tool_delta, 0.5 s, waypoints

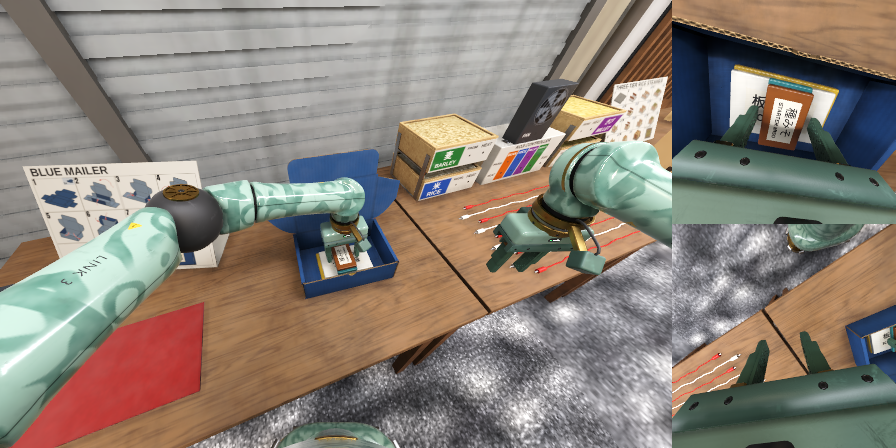R 333 369 246, 0 100 2, -100 0 -2, 44. L 20 513 376, 0 100 -1, -97 0 -26, 70. Base. Head 0 46. Camera 566, 0 72 69, 100 0 0

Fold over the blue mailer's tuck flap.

R500499445 L500499445501500500500 B500500500
